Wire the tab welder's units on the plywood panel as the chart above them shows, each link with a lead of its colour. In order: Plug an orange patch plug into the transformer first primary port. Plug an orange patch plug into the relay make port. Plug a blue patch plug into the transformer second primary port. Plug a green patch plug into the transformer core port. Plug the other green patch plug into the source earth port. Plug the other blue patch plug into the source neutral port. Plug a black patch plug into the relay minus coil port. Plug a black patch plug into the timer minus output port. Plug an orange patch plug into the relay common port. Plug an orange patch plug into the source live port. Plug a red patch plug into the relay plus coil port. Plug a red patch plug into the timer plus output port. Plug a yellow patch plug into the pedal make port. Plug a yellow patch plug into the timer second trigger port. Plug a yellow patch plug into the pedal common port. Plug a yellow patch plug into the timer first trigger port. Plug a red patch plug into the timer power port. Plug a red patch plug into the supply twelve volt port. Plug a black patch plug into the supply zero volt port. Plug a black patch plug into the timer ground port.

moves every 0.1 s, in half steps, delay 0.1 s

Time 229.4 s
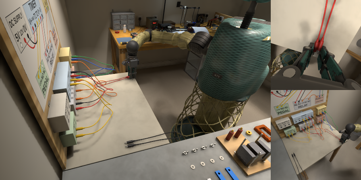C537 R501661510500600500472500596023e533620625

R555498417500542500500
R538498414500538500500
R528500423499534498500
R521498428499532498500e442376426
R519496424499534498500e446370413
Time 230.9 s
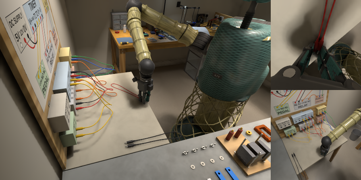C537 R518661437500600501576499565023e498549542

R496502394498546501500e500482386
R496502401498542501500e503488401
R498502422497532499500e515476415
R497500449497520499521e528454430
R498496475498510501500e521464459
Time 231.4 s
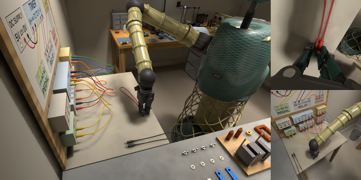C537 R517662415501600501593499537024e501541516

R499496491e508486487
hold
R502500496498494501500
R511498488500480500500
R518500483500468500500e497510488
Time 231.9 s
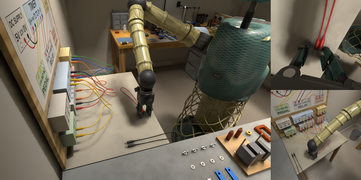C537 R517662413500600500591500542044e502540514

R518500483500460500500e495514489
R515500487500462500500e495512489
R509498492500478500500
hold
hold
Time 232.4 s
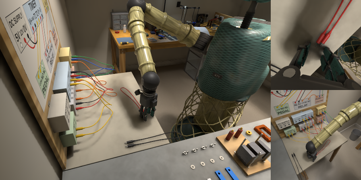C537 R520662410500600500578500563044e501542512

hold
hold
R502502503500490500492
R503502508500480500466
R502502506500484500500
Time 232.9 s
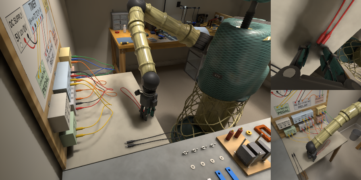C537 R521662411500600500573500568020e501542512

hold
hold
R500500500500500500521
hold
hold
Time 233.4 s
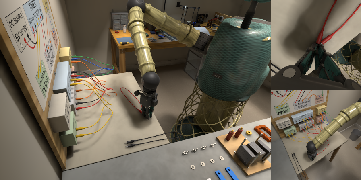C537 R520662412500600500571500570009e501543513

hold
hold
hold
hold
hold
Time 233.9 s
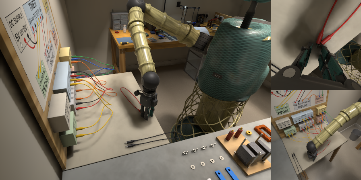C537 R520663412500600500571500570030e501543513

R502496499500500500526
R502488499
R500478500
R500474500e502494513
R500476500
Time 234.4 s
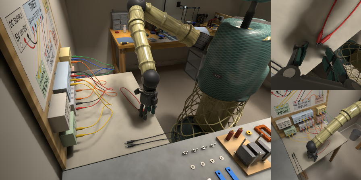C537 R521659412500600500571500570056e501541514

R500486500
hold
hold
hold
hold
hold
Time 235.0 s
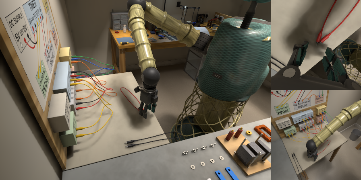C537 R520657412500600500571500570056e502541515

R502474499500498500522
R502448499500494500500e508482519
R501436502500470500500e504488527
R499440503501444502500e499498530
R497450502501432502500e495506528
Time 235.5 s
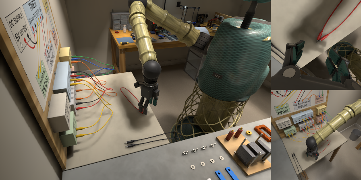C537 R520645412500600500553500585078e502538520

R496460505500428500500e494510526
R494464509502426499500e492512527
R490466514503426501500e491516530
R485474517501426502500e491518533
R480480523500426500500e490520538
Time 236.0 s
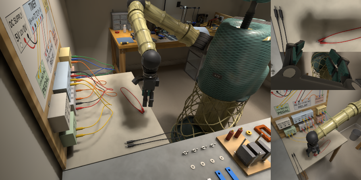C537 R518635415500600500486500599078e500542529

R479486526500426500500e490522538
R477492527500426500500e490526538
R476496528501426502500e490528536
R477500530501426502500e490530536
R477504530503426501500e492528534
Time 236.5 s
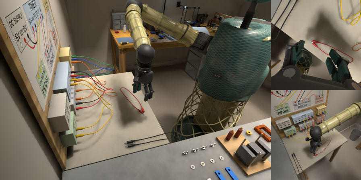C537 R512633423500600500425500566078e498549540

R476506528501426502500e494526533
R476508528500426500500e495524532
R479510529500428500500e495526532
R479514526501428502500e493532529
R480518523501426502500e494530526
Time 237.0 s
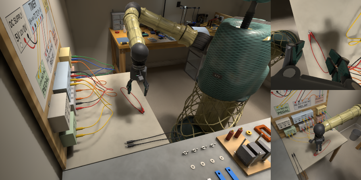C537 R505636431500600500400500502078e496557549

R485524520503426501500e495526521
R490532517501426502500e495526513
R494540509500430500500e494526509
R496544505500436500500e494524502
R498548501500456500500e493522497
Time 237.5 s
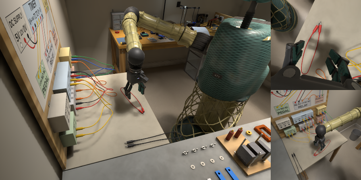C537 R502645434500600500421500439078e494564552

R502544499500478500500e493522493
R502528499500492500500e496510498
Re499502498
hold
hold
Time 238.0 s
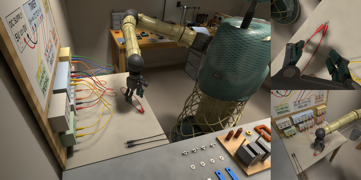C537 R502651434500600500428500431078e493567551

hold
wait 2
R508504480501502502460
R515512461500502500460
R516530460500502500460
R513542472500502500460e493512464
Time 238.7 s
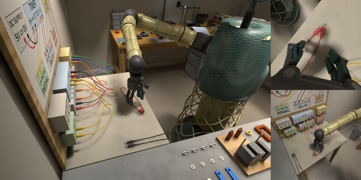C537 R504654429500600500427500431053e492566544

R505540487500502500477e493520478
R501532494
R502520499
R503512501498500501504
hold
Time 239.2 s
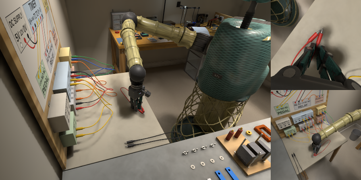C537 R505662426500600500426500432017e491569540

R502502499
R507502493
R514502488
R513504491
R507506496
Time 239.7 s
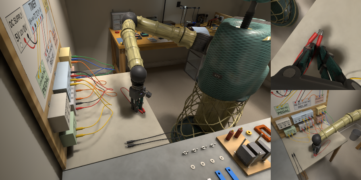C537 R507663425500600500426500432021e491569539

hold
hold
hold
R502506499500500500479
hold
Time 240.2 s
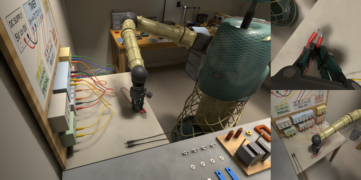C537 R507663425500600500426500432021e491569538

hold
hold
hold
hold
hold
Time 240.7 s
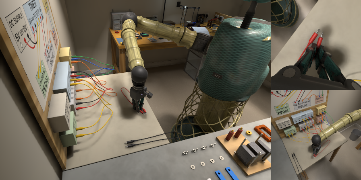C537 R507663425500600500426500432010e491569538

hold
R498480501500508500500
R496454501500520500500
R489426498500538500500e509472513
R480410492500554500500e510468510
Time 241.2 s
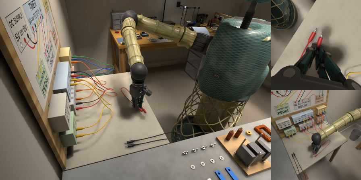C537 R506654425500600500417500445010e492565541

R467410484500564500500e511462502
R458416478500568500500e512460489
R451418470500570500500e512460482
R449420467500570500500e512460475
R446422467500570500500e511462471
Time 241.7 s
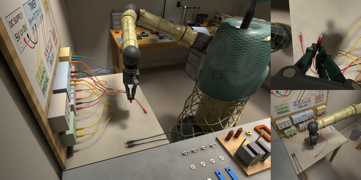C537 R494630419501600500400501506010e495554538

R445424465501570502500e513462465
R443426466501570502500e513462462
R441428463498568501500e515464461
R438430462498568501500e516466456
R435436462501570502500e516468448
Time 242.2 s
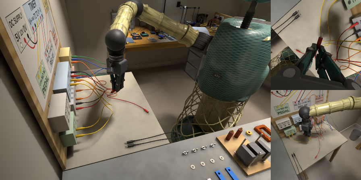C537 R477610409501600500425501567010e499545527

R429450459501570502500e514474442
R423470458499566503500e511488437
R419506463499550503500e503508440
R423536468499532503500e495526446
R438540477499516503500e494526458
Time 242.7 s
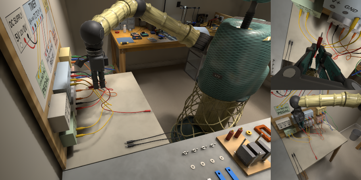C537 R456606399500600500469500595010e501544510

R457526486
R479510495
R494504499
R500502500
hold
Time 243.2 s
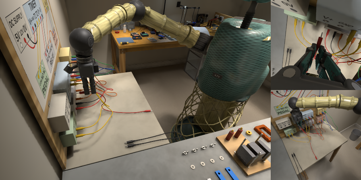C537 R450610397499600500471500596010e500546506

hold
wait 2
R489500495
R479502490
R476502490
R480500492
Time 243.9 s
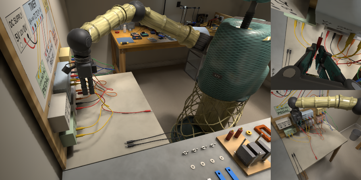C537 R447610395500600500471500596010e500548503

R485496496
R488498496
R489500495
R491500497
hold
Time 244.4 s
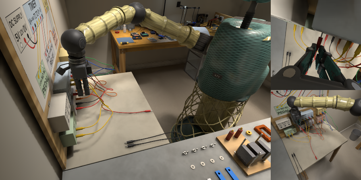C537 R443610394499600500471500596010e500549500

hold
hold
R493500497
R488500496
R487500495
R487500495
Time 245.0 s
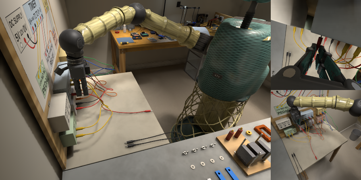C537 R442610394500600500471500596010e500549498

R484500494
R484500494
R488500496
hold
hold
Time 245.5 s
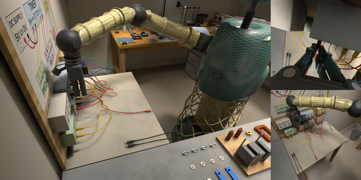C537 R440610393500600501471499596010e501550497

R496500498
R500500500498500501514
hold
hold
hold
